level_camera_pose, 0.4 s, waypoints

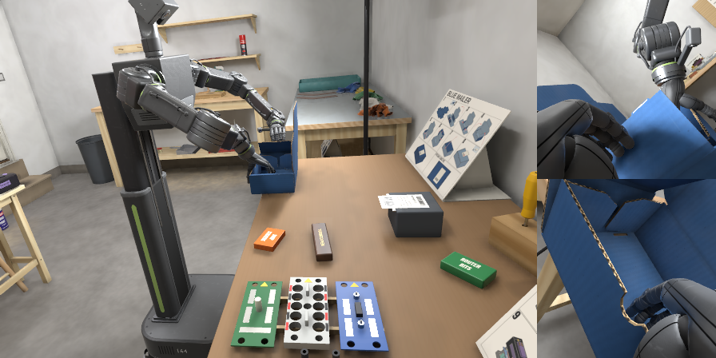R -82 481 1190, -11 99 -4, 94 11 32, 71, tips 13 -2 104, 16 82 105, 3 81 104, -10 76 102, -23 78 91. L -12 399 1342, 0 74 -67, 0 67 74, 42, tips 13 -12 104, 18 -66 105, 3 -67 106, -10 -67 103, -23 -69 92. Base. Camera 1360, -4 38 93, 100 10 0
R480620547489599496594511532071t500500500i500500500m500500500r500500500l500500500 L497600586500574433500567574042t500500500i500500500m500500500r500500500l500500500 B500500500

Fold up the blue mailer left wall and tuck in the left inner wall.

R479623547485599495593516532069t500501500i502500500m501499501 L497604577496583444506556583043i500497501m500499500
